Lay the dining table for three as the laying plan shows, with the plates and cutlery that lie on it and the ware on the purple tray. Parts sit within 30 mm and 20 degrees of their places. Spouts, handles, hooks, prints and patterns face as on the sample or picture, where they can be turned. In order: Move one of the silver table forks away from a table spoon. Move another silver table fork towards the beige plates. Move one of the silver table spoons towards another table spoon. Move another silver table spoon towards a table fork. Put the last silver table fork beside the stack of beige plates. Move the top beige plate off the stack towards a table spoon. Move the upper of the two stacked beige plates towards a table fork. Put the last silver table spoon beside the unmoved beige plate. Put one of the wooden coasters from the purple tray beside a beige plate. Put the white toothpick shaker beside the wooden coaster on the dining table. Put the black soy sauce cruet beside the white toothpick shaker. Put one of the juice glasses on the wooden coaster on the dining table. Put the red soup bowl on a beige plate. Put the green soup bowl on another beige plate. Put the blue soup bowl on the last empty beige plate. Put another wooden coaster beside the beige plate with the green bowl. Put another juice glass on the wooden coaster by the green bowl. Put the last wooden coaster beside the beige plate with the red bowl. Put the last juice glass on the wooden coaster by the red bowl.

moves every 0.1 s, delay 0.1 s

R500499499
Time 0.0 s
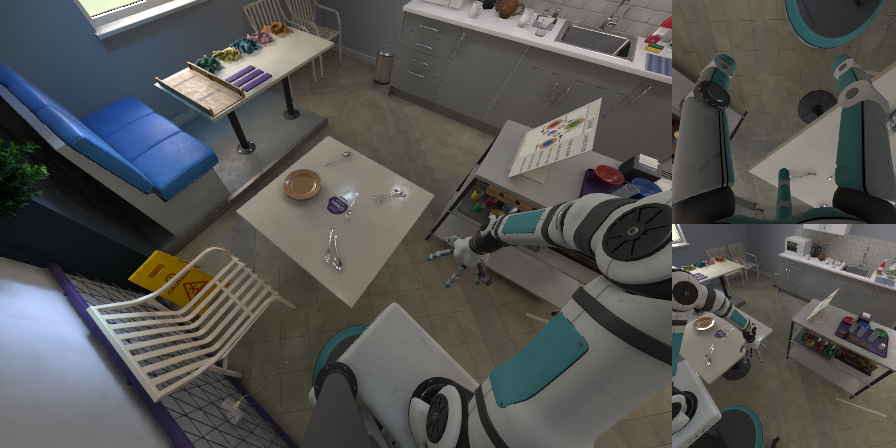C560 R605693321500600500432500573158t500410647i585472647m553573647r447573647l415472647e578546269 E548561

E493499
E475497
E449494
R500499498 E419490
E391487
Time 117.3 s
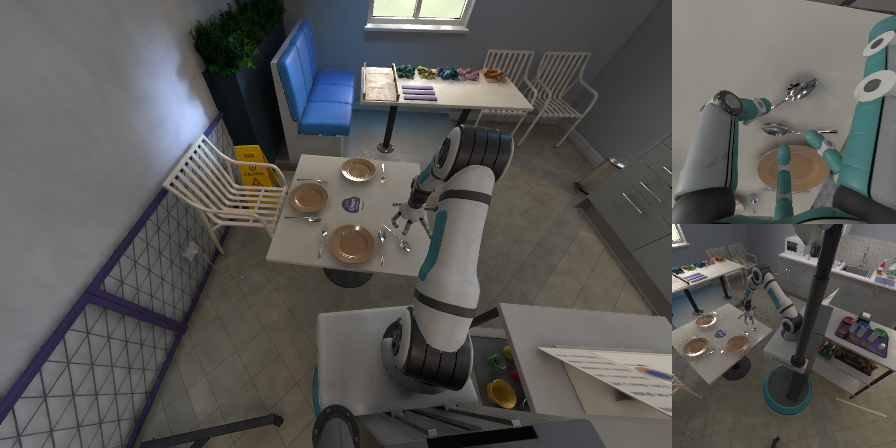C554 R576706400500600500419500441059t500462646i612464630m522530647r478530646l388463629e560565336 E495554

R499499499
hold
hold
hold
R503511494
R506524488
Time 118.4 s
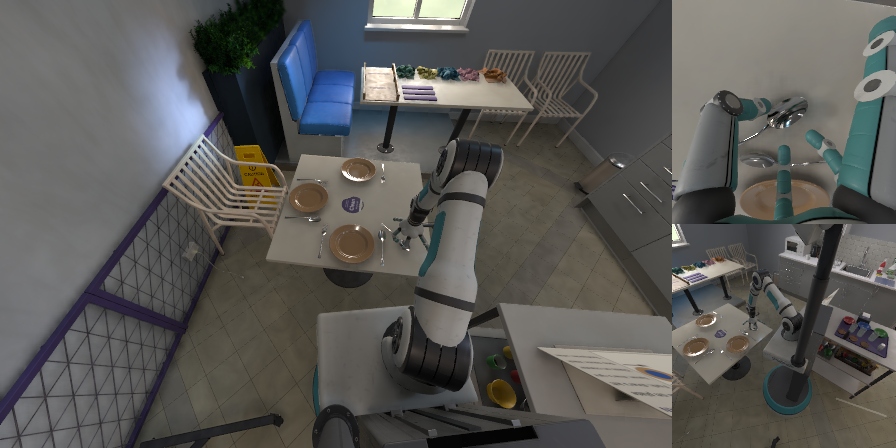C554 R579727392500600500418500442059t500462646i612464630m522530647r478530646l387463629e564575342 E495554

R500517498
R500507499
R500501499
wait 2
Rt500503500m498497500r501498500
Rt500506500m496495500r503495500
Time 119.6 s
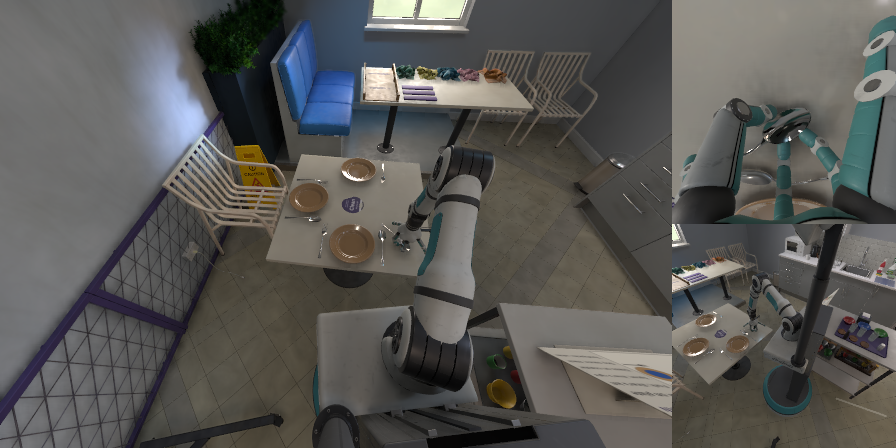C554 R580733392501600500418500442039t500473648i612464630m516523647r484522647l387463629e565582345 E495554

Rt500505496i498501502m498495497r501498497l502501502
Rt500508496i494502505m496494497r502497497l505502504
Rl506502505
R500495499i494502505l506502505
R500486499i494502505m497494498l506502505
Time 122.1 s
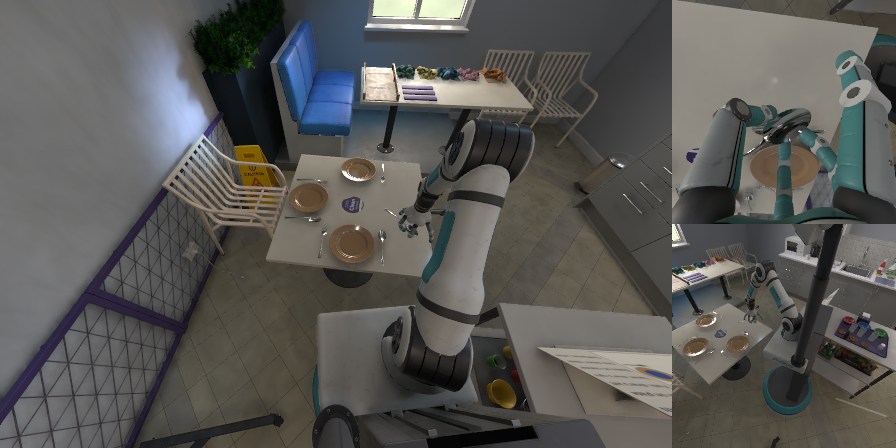C554 R579702392500600500418500442039t500473647i589471645m516522647r484522646l411471645e561559331 E495554

B508510492
B513518485
B518525479
B523532474
R499499500 B528538469
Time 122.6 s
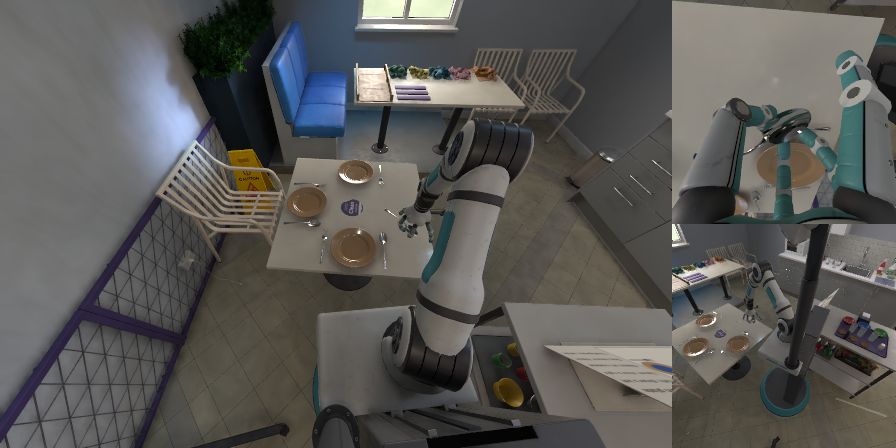C554 R579702392500600501418500442039t500473647i589471645m516522646r484522647l411471645e562560331 E495554

B532542465
B536546461
B538550458
B540552455
B541554454
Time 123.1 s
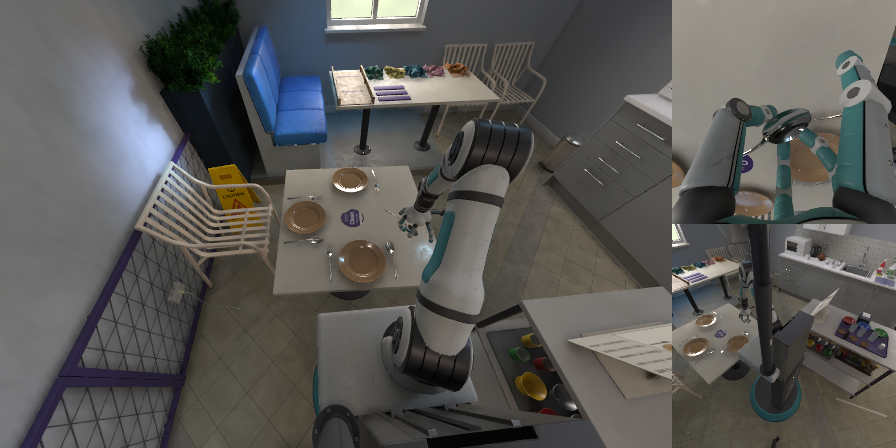C554 R579702392500600500418500442039t500473647i589471645m516522646r484522647l411471645e561560332 E495554

B542555454
Rm497495498r502496498 B542554454
B541552455
B539551457
B537548460
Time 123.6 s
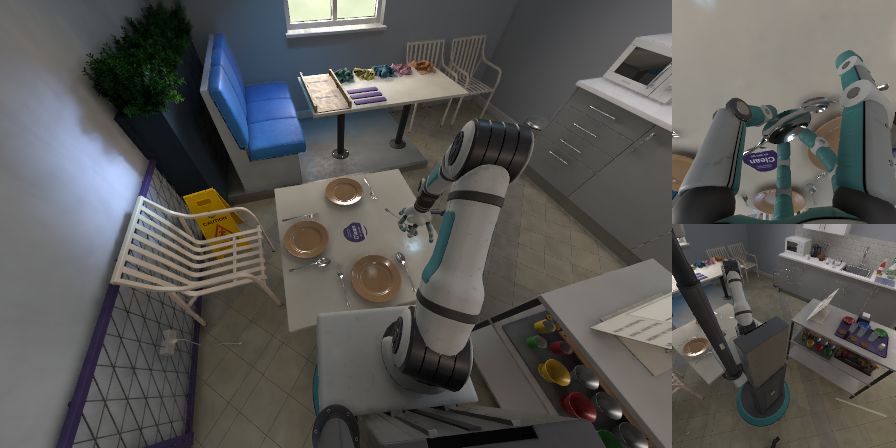C554 R580702392500600500418500442039t500473647i589471645m516523647r484522646l411471645e564559330 E495554

B533544463
B529538467
B525533472
B520527477
B515520483
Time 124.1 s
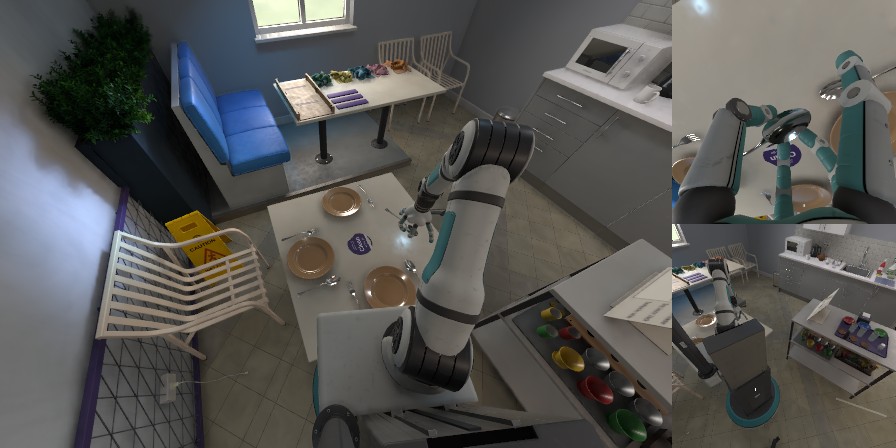C554 R580702392500600500418500442039t500473647i589471645m516523647r484522646l411471645e563559330 E495554

B509513489
B504506495
hold
hold
hold
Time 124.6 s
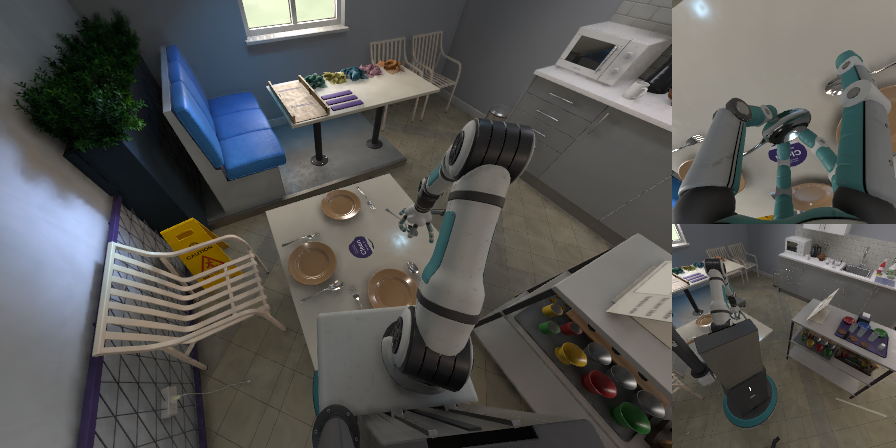C554 R580702392500600501418500442039t500473647i589471645m516523647r484522646l411471645e562559331 E495554

hold
hold
hold
hold
R487499503500501500500
R473499508
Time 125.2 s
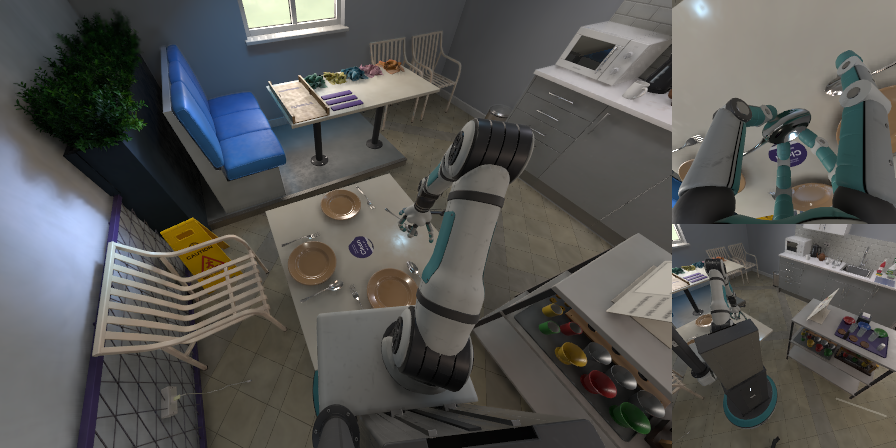C554 R579702392500600500418500442039t500473647i589471645m516523647r484522646l411471645e561559331 E495554

R460499512500502500500
R453499515500503500500
R449499516500503500500m498494498
R448498516500503500500
R448498516500503500500
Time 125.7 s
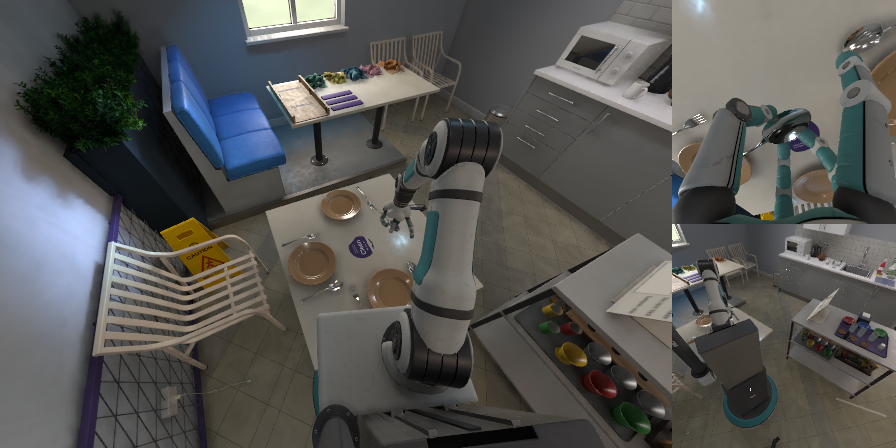C554 R561702398500600500416500445039t500473647i589471645m516523647r484522646l411471645e550561335 E495554

R449499516500503501500
R449500516501503501500
R449499516501503500500
R449499516500503500500
R449498516500503501500
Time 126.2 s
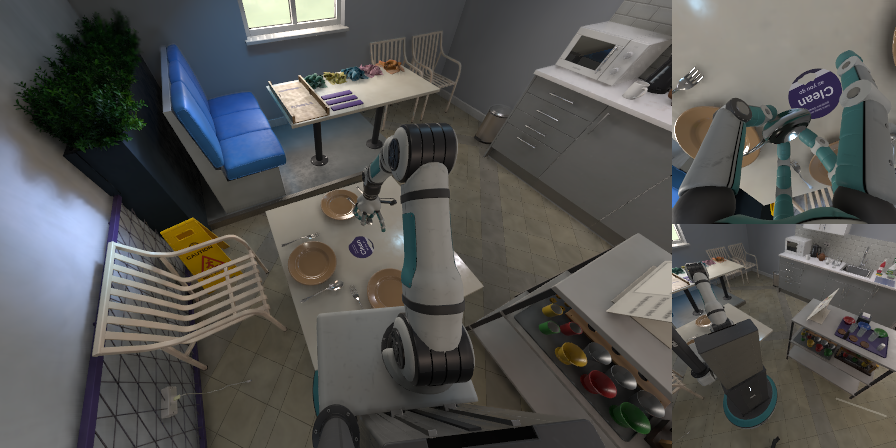C554 R529702408501600500413501451039t500473647i589471645m516523647r484522646l411471645e535565338 E495554

R449499516
R449499517501502501500
R449499516500503501500
R449499516500503500500
R450501516501503500500
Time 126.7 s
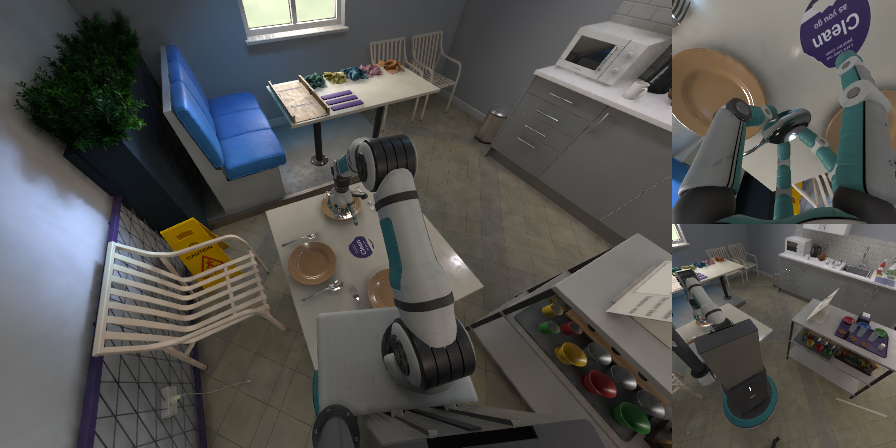C554 R500702417500600500411500455039t500473647i589471645m516523647r484522646l411471645e522574341 E495554

R452505515501503501500
R460517513500503501500
R470529510
R484539505
R495542501
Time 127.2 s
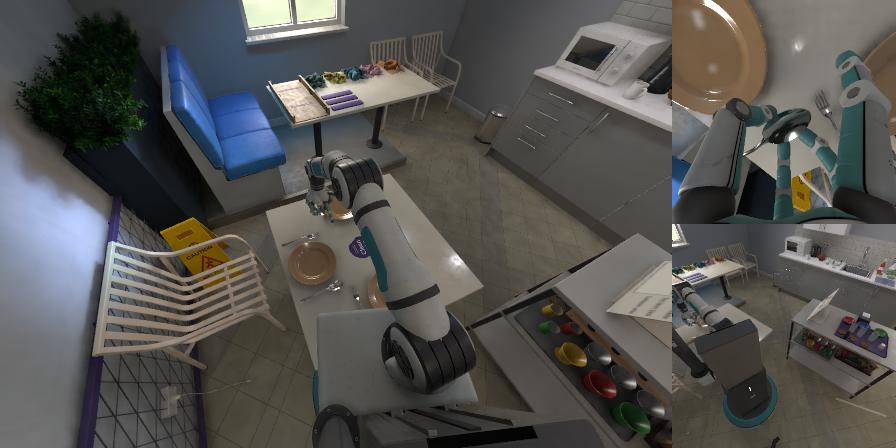C554 R478708424501600499409500460039t500473647i589471645m516523647r484522646l411471645e510592346 E495554

R500541499
R501537499
R501528499
R501518499
R501508499
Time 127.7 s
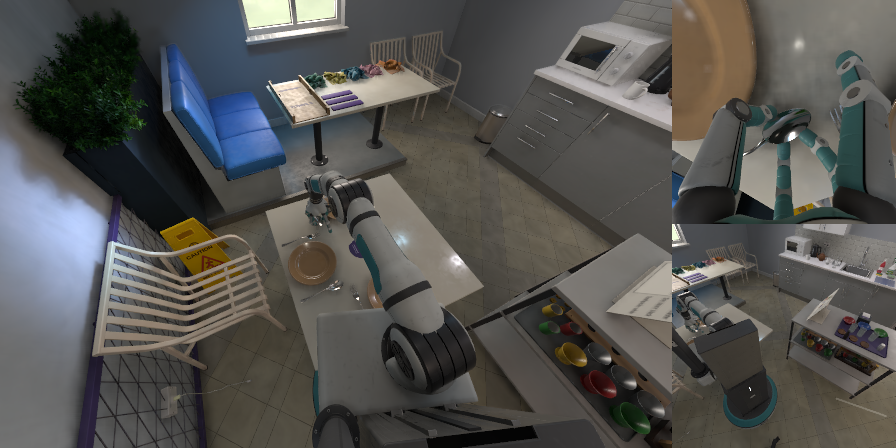C554 R475731425500600499409500460039t500473647i589471645m516523647r484522646l411471645e508610348 E495554

hold
hold
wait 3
R502498499
hold
hold
